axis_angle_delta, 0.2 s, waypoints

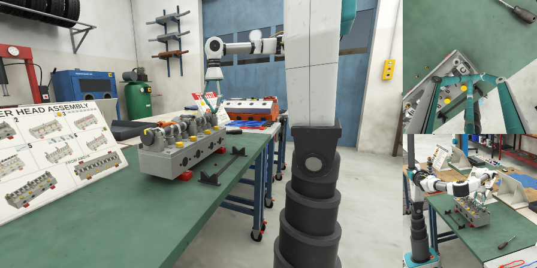R 451 -320 971, 1 0 -100, -92 -38 -1, 0, tips 0 -5 198, 5 3 198, -4 3 198. Base. Camera -12 522 1083, 53 -82 -23, -84 -54 -4

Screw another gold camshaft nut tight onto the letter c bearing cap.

position: 0.0 -0.1 -0.3; rotation: 0.00 0.00 -1.00 37.0; gripper: 1.2; thumb: 0.0 1.2 -0.5; index: -1.8 -1.1 -0.8; middle: 1.8 -1.1 -0.8
base: 0.0 0.0 0.0
